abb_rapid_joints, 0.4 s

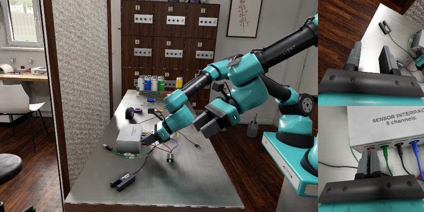R joints -28 68 63 98 -28 80, 788 179 48, 78 11 -62, 14 -99 0, 4. L joints 7 12 113 73 -26 103, 579 417 229, 75 35 -56, 44 -90 2, 40. Camera 639 1025 479, 11 -95 -30, -99 -13 4
T_ROB_R: MoveAbsJ [-28.5,67.6,62.7,97.5,-28.1,80.4], vmax, fine, tool0;
T_ROB_R: g_MoveTo 3.6;
T_ROB_L: MoveAbsJ [7.1,11.9,113.3,72.6,-26.3,103.1], vmax, fine, tool0;
T_ROB_L: g_MoveTo 39.6;

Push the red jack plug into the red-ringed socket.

T_ROB_R: MoveAbsJ [-28.5,67.8,62.6,95.3,-27.8,82.5], vmax, fine, tool0;
T_ROB_R: g_MoveTo 0.4;
